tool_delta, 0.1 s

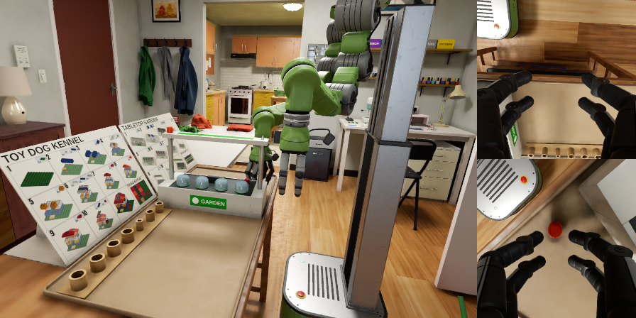R 98 404 1035, 0 100 0, -78 0 -63, 30, tips 18 -23 147, 18 23 147, -18 23 146, -18 -23 147. L 139 255 644, 0 100 0, -21 0 -98, 60, tips 18 38 146, 18 -38 146, -18 -38 146, -18 38 146. Base. Camera 453, 1 29 96, 100 -3 0

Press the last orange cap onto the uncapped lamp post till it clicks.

R499499517500500500499t500500500i500499499m500500500r500500500 L500500500500500500501t500500500i500500500m500499500r500501500 B500500500
